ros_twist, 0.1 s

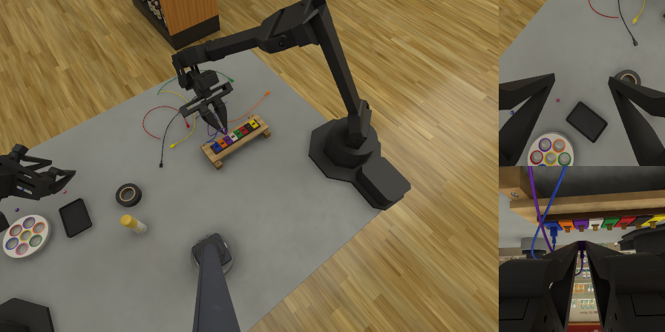R 266 -183 78, -83 -6 -56, 8 -100 -1, 9. L 336 207 128, 35 -44 -83, -80 -59 -2, 66. Camera -107 -33 647, 38 -24 -90, -53 -85 0

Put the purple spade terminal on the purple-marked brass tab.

right_twist: {linear: {x: -0.005, y: -0.004, z: -0.006}, angular: {x: 0.00, y: 0.00, z: 0.00}}
right_gripper: {position: 0.000}
left_twist: {linear: {x: 0.000, y: 0.000, z: 0.000}, angular: {x: 0.00, y: 0.00, z: 0.00}}
left_gripper: {position: 0.066}
